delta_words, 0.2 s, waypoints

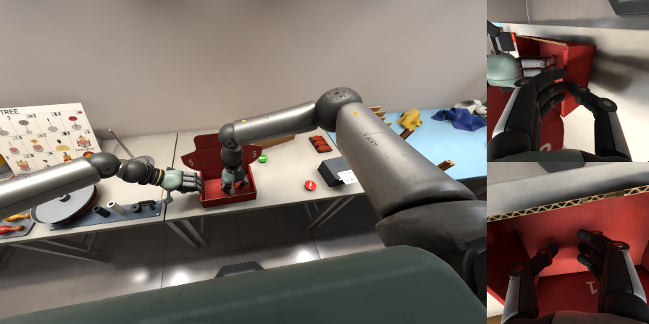R -39 647 367, 0 100 1, -100 0 -8, 31, tips 0 -25 145, 23 23 147, 0 24 147, -23 22 147. L -188 589 332, 70 70 14, -69 72 -11, 3, tips 0 9 143, 23 -12 146, 0 -12 146, -23 -11 146. Base. Head -9 52. Camera 667, 0 78 62, 100 0 0

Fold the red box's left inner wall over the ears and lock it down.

R right 3 down 11 near 1 tipaway 0 open 3t500497502i500501501m500499500r500501499 L down 5 tipnear 1 tipleft 1 close 3t500500500i500503500m500503500r500502500 B500500500 E501500
